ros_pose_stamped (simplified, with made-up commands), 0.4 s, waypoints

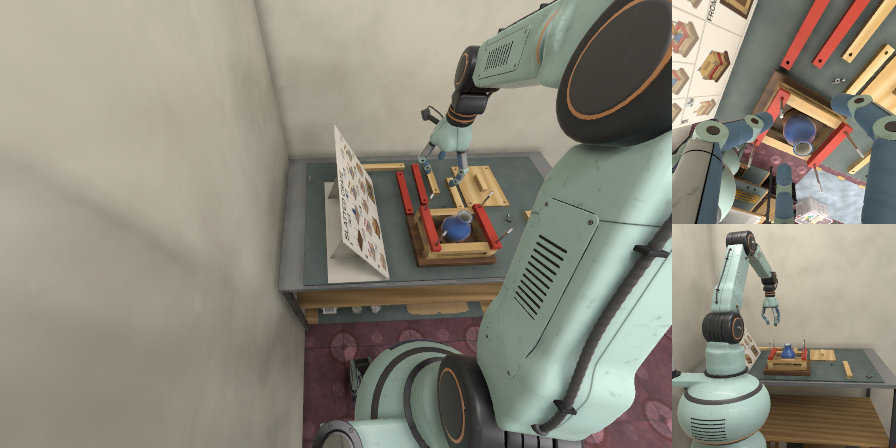R 506 -94 267, 0 -2 -100, 0 -100 2, 75, tips 0 -21 147, 50 29 146, -50 29 146. Base. Camera 39 206 737, 54 -3 -84, -5 -100 0
pose: {position: {x: 0.5065, y: -0.0940, z: 0.2668}, orientation: {x: 1.000, y: -0.002, z: 0.002, w: 0.010}}
gripper: {position: 0.0754}
thumb: {thumb_x: 0.0000, thumb_y: -0.0210, thumb_z: 0.1467}
index: {index_x: 0.0503, index_y: 0.0291, index_z: 0.1464}
middle: {middle_x: -0.0501, middle_y: 0.0292, middle_z: 0.1462}
base: {forward: 0.0000, left: 0.0000, turn_left: 0.000}

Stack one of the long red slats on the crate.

pose: {position: {x: 0.6082, y: -0.0879, z: 0.1359}, orientation: {x: 1.000, y: -0.003, z: 0.005, w: 0.003}}
gripper: {position: 0.0752}
index: {index_x: 0.0504, index_y: 0.0291, index_z: 0.1463}
middle: {middle_x: -0.0502, middle_y: 0.0291, middle_z: 0.1461}
base: {forward: -0.0001, left: -0.0002, turn_left: 0.000}
